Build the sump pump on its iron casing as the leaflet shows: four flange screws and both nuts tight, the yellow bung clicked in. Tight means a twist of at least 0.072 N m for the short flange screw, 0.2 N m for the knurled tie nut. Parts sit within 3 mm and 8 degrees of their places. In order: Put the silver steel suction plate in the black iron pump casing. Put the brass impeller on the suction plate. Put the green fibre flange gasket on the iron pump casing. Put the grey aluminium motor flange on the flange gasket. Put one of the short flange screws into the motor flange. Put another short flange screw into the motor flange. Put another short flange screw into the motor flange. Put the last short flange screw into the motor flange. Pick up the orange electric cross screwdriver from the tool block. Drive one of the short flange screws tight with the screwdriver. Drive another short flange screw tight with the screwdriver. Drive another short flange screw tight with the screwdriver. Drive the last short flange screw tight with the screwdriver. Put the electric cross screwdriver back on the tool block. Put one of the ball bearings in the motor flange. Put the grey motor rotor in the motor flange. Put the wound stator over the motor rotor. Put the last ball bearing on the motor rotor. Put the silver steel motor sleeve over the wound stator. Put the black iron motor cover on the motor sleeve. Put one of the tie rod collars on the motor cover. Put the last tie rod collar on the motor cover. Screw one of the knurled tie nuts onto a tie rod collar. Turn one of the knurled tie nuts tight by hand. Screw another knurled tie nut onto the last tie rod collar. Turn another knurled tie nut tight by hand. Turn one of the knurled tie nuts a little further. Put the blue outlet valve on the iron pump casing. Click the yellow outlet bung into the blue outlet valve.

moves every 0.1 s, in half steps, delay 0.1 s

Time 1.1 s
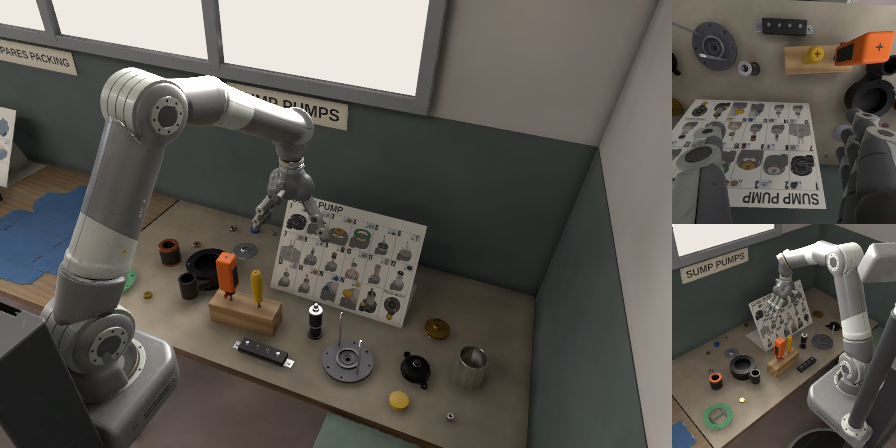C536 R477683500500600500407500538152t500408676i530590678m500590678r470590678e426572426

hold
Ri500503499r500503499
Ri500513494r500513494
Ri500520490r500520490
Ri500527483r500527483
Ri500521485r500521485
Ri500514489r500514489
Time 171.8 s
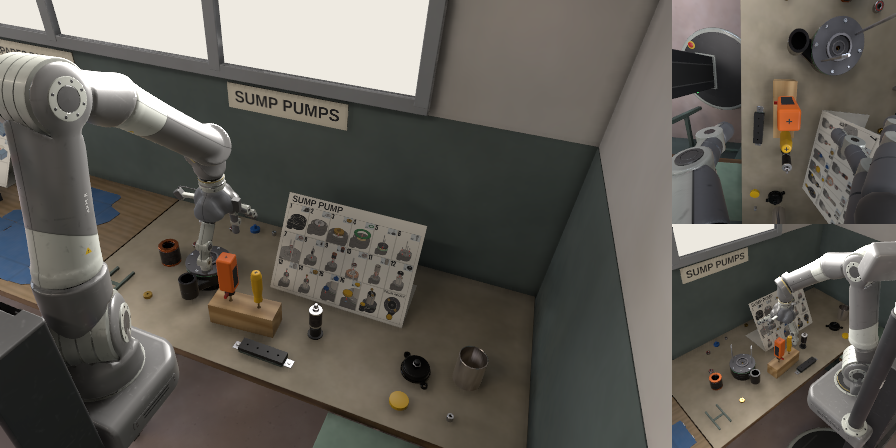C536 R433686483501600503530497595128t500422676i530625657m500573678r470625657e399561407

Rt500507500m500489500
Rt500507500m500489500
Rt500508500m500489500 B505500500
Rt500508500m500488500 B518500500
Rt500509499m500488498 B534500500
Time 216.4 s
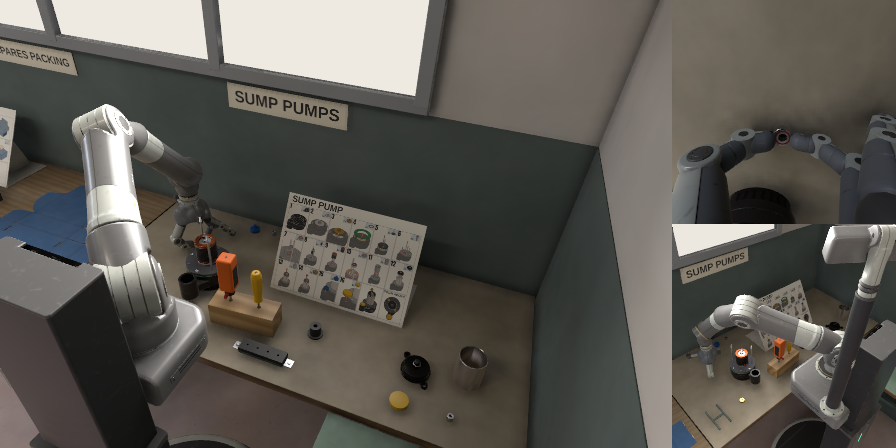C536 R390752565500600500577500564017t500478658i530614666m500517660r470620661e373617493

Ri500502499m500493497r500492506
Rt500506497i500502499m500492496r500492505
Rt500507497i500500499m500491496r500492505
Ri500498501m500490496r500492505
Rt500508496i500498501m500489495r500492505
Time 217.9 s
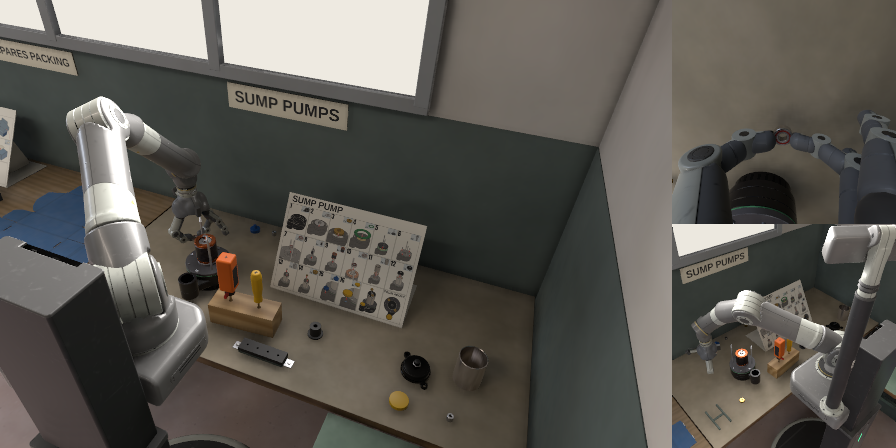C536 R390739563500600500577500564016t500478658i530602673m500517661r470596676e373605487

R507386465e499424441
R512386460
R518392451i500497501
R526398442
R536412432498500498500
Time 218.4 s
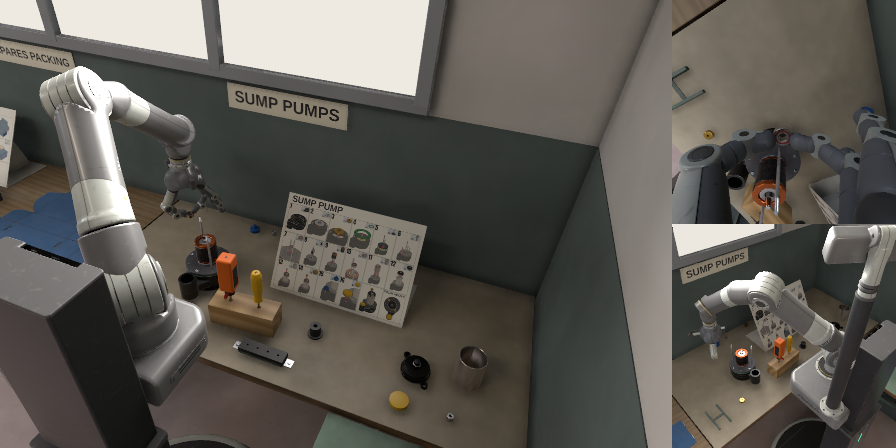C536 R393708552500600501577500564016t500478658i530597676m500517661r470594676e376583468

R550430422i500498501
R557462418
R556500421
R545532436
R531552457
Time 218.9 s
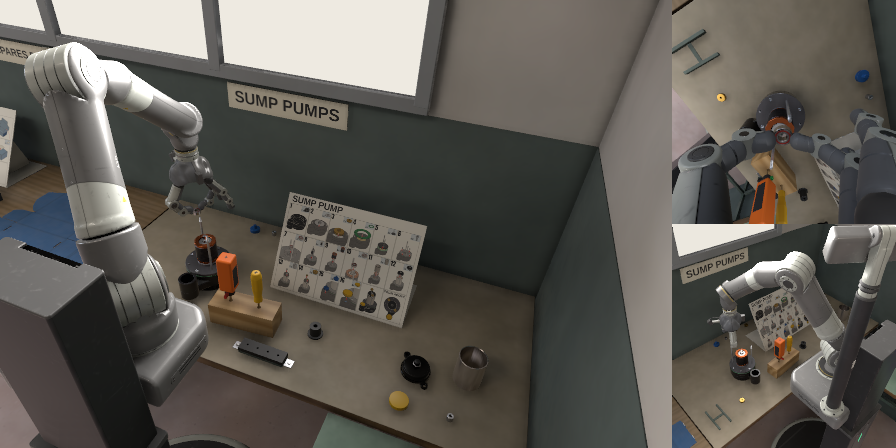C536 R407698531500600501577499564016t500478658i530595677m500517661r470594677e385571453

R514554478e490514520
R505542493e486516522
R500524498e493508515
hold
hold
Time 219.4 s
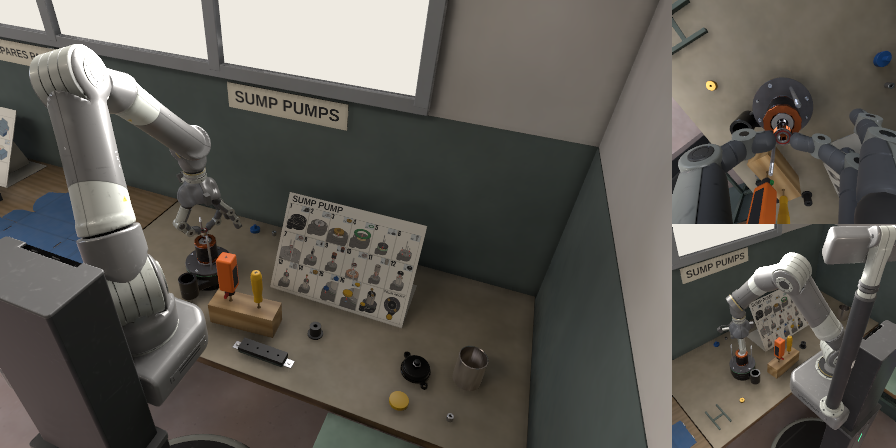C536 R410709527501600500577499564016t500478658i530595677m500517661r470594677e384574458

hold
R500502500t500510495i500502499m500484492r500502499
R500502500500502502500t500516490i500504498m500475484r500504498
Rt500520488m500470479
R500502500498500502500t500521487i500501499m500469478r500501499
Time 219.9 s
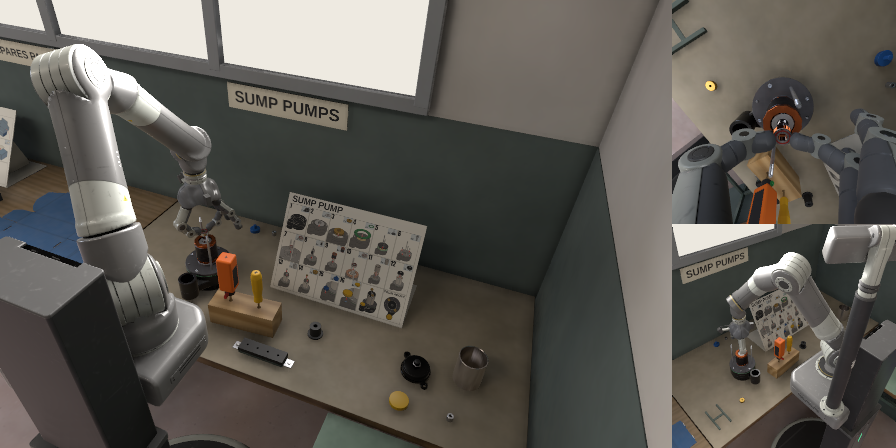C536 R410709527500600500577500564016t500478658i530597675m500517661r470597675e384574458

R500502500t500522486i500499500m500468478r500499500
R502502502498500502500t500523485m500467477
R502500500497500504500i500499501r500499501
R500502500
R500504500500500502500
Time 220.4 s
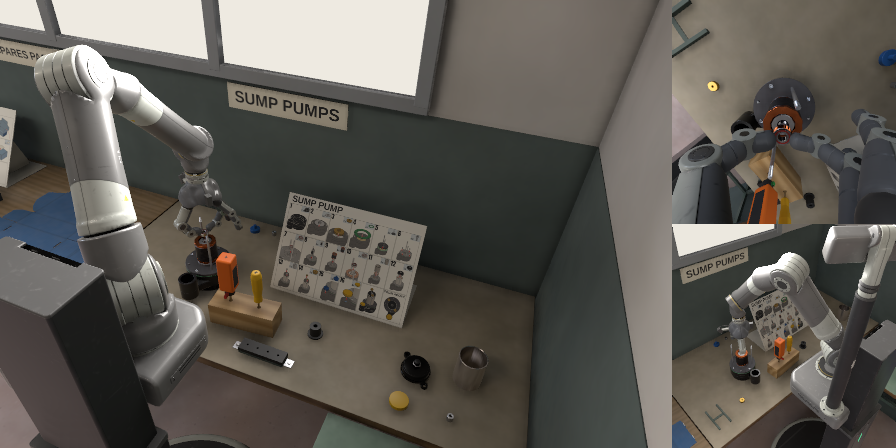C536 R410709527498600498577503564016t500478659i530597675m500517661r470596675e384575460

R500506500
R500508500
R500508500i500498500r500499500
R500510500
R500512500
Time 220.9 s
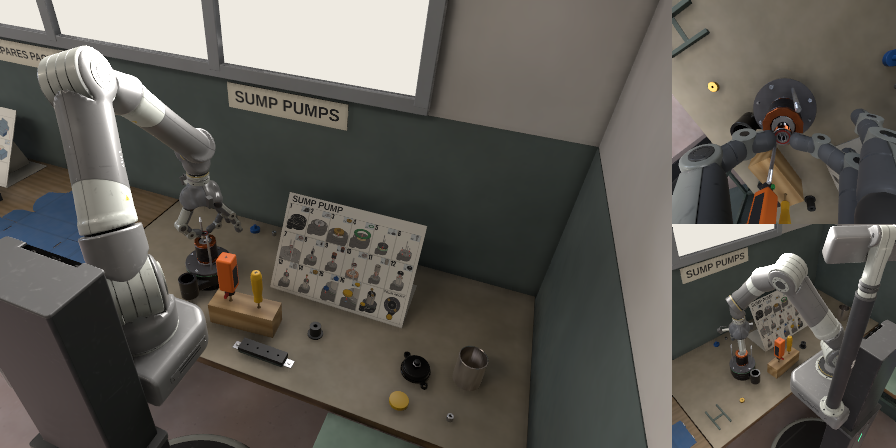C536 R410711527498600498577503564016t500478659i530594676m500517661r470595676e384576461

R500512500
R500510498
R500506498
hold
hold
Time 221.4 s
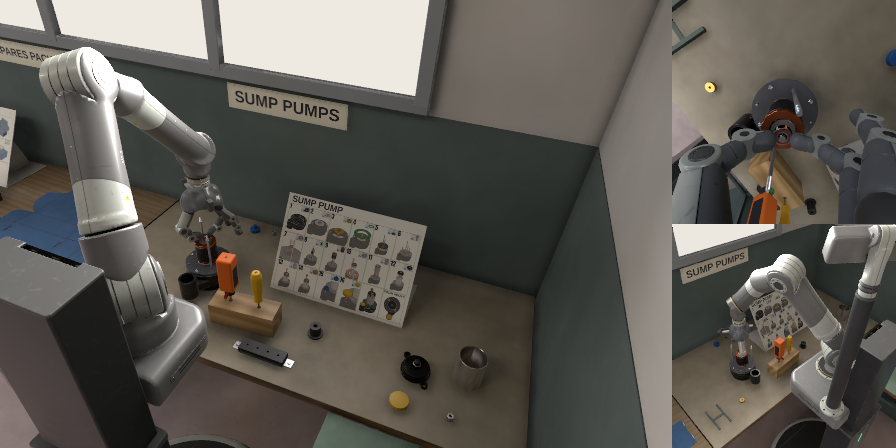C536 R410714527498600498577503564016t500478659i530594676m500517661r470595676e384576463

R500506500
R500510500
R500512500
R500516500
hold
R500514498
R500510498
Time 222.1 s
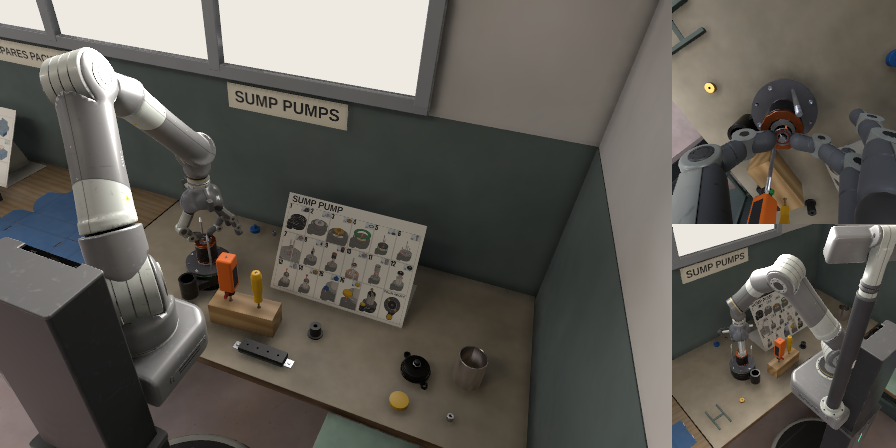C536 R410714527498600498577503564016t500478659i530594676m500517660r470595676e384576463

R500504498
R500502500
R500500500
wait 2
Rt500512494m500481490
Rt500500499m500499500
Rt500498500m500501500
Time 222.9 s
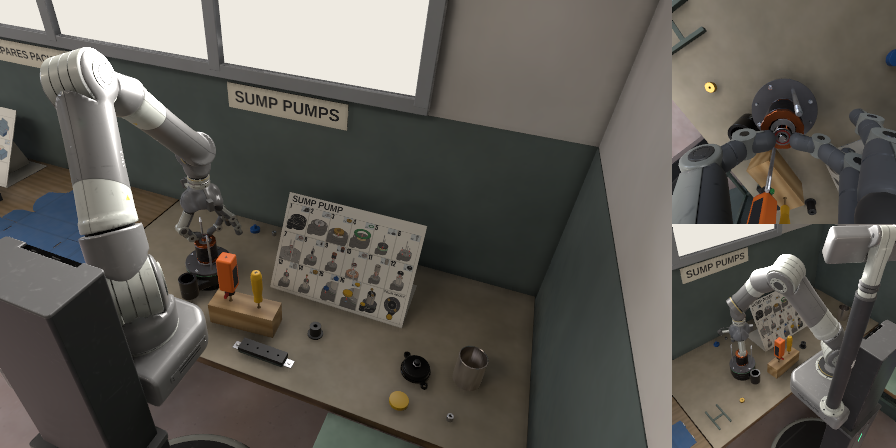C536 R410714527498600498577503564016t500478659i530594676m500517661r470595676e385576462

Rt500497500m500503500
Rt500496500m500505500
Rt500493500i500509496m500509500r500508496
Rt500487500i500519490m500515500r500516491
Rt500485506m500521511r500517490
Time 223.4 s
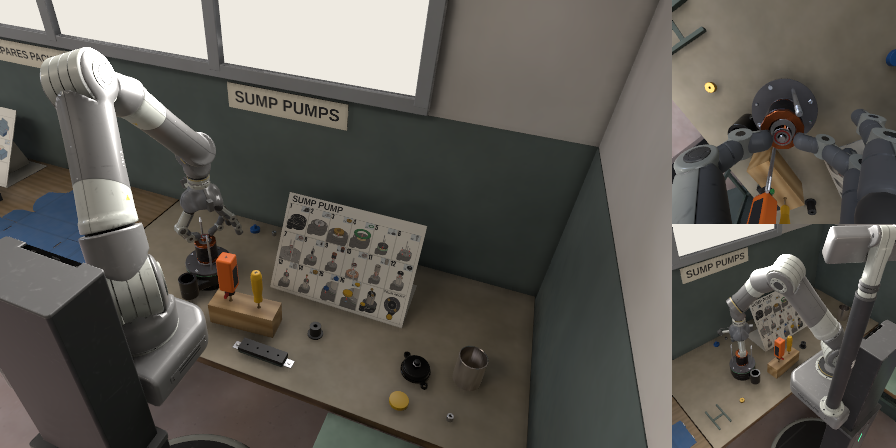C536 R410714527498600498577503564033t500471659i530603672m500526661r470602672e384576463

Rt500478516i500516489m500520515r500516490
Rt500480515i500513490m500515512r500512492
Rt500486510i500511492m500512507r500510493
Rr500507494
Ri500503498r500504496
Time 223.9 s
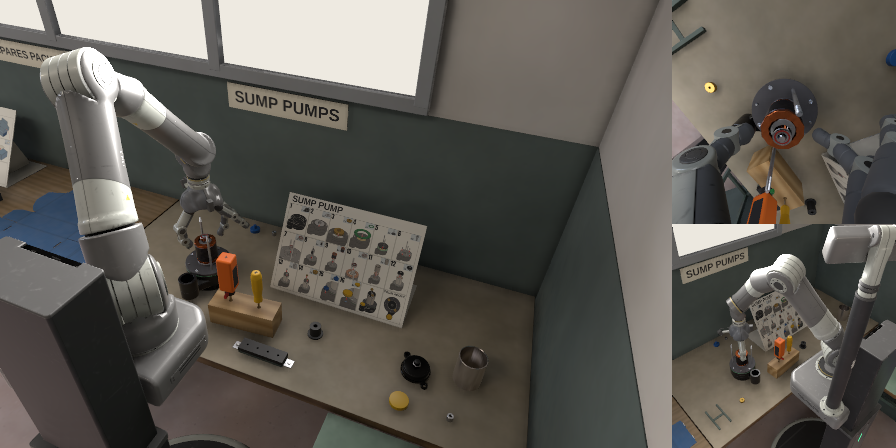C536 R410714527498600498577503564084t500445677i530624658m500552677r470623659e384576463

Rt500500499
Rr500505496
Rr500505496
R500488498
R500466498
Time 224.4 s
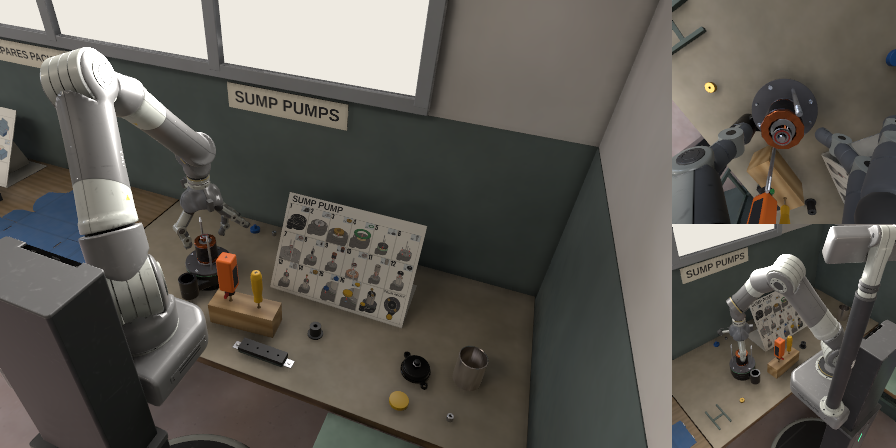C536 R410713527498600498577503564085t500445676i530624657m500554678r470624658e385576462

R514444491
R537428479
R564428464
R587442450
R601462443
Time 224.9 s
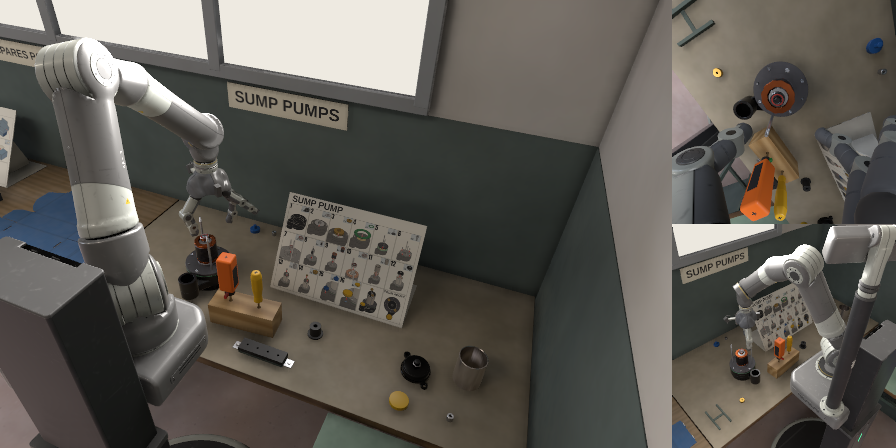C536 R423695520498600499577503564085t500445676i530624657m500554678r470624657e394567448

R607476442
R609488442e531492486
R609496442498498500500
R609502444498496498500
R611508444498496498500
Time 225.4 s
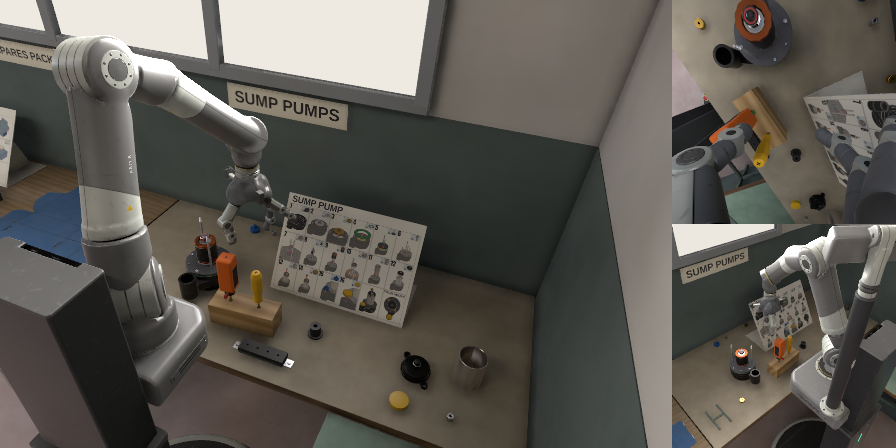C536 R453692504497600498576503565085t500445676i530624657m500554678r470624657e404564444

R611514444498496498500
R611518446498496498500
R609520446499496496500
R611520446499496496500e543522539
R610522448e551526543
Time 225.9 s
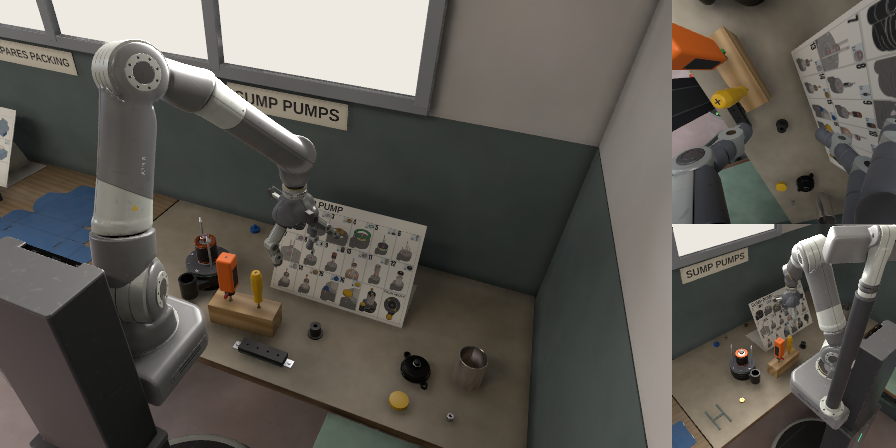C536 R484697488499600497573503568085t500445676i530624657m500554678r470624657e416569453

R608524450498496498500e560528536
R608526448501494496500e568530530
R610526448501496496500
R610526448501496496500
R610526450501496496500
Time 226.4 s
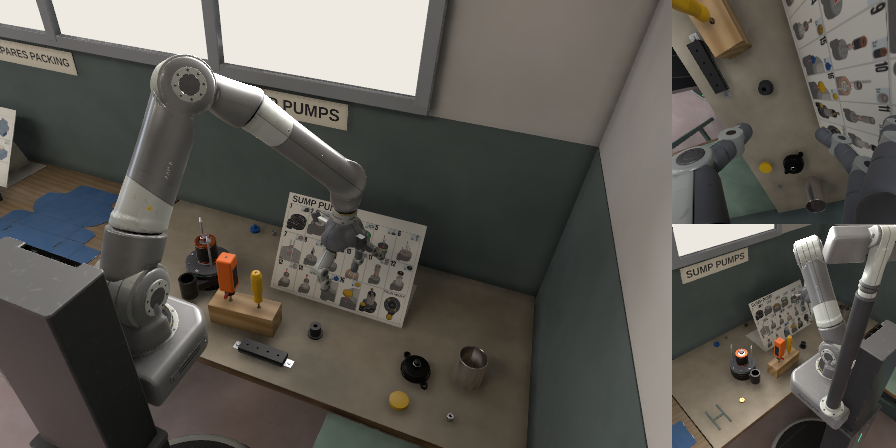C536 R515704474500600497570502571085t500445676i530624657m500554678r470625657e436578462

R608524450501496496500
R610524448499496496500
R610524448499496496500
R610524450501496496500e581554492
R610520448501496496500
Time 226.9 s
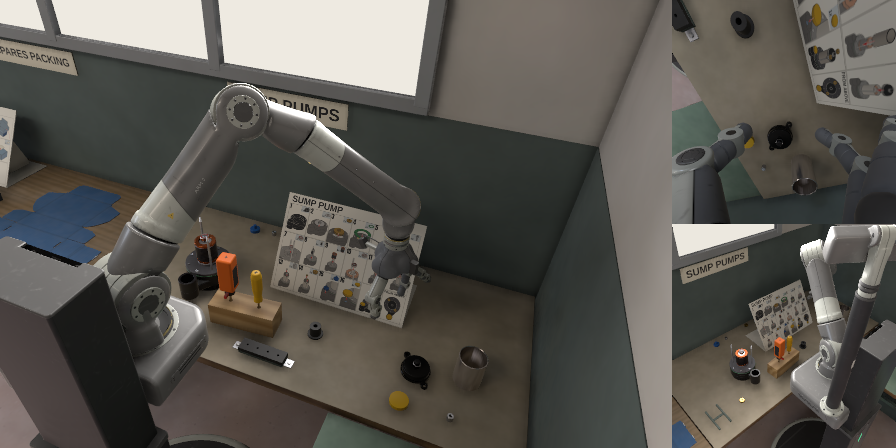C536 R546712460502600496567502574085t500445676i530624657m500554678r470625657e460592461

R610520448501496496500
R610520448501496496500
R608520448501496496500
R606520450501496496500
R603520451501496496500
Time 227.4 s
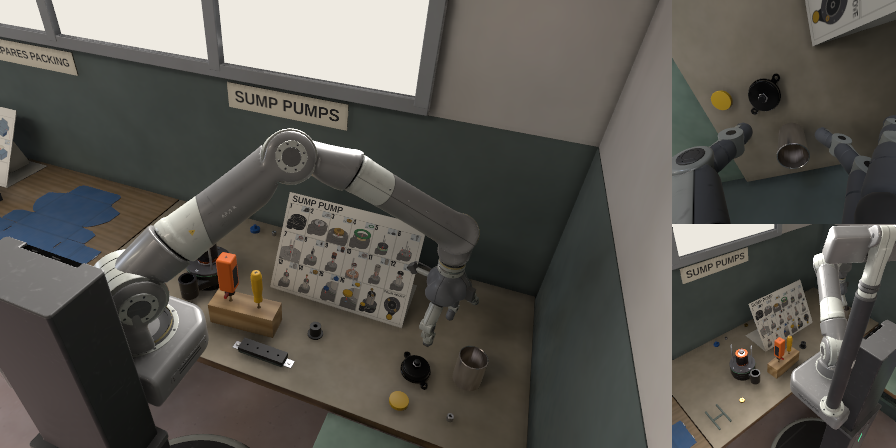C536 R577717445503600496564501577085t500445676i530624657m500554678r470625657e483611451

R590522457
R572524465
R547522479
R524522492
R510518500
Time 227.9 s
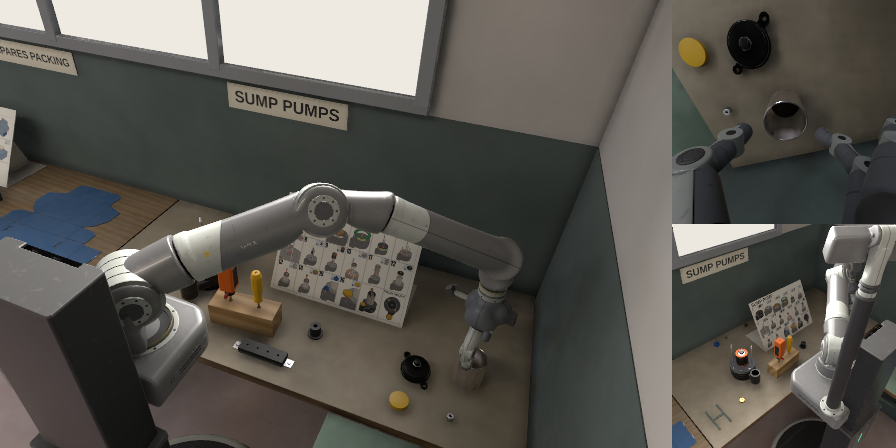C536 R593724436504600496563500577085t500445676i530624657m500554678r470625657e495629440

hold
hold
hold
hold
hold
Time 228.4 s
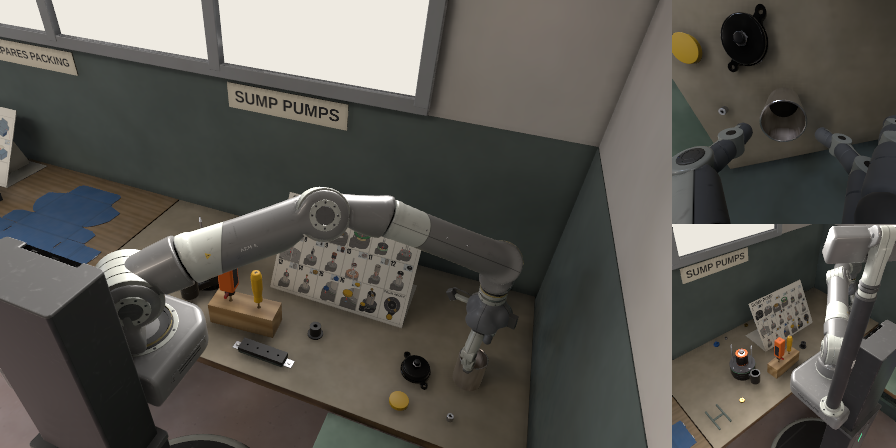C536 R594725437505600496563500577085t500445676i530624657m500554678r470625657e496630440

R495510503500498500500
R491522506
R493534507e497512514
R497538504
R500532500
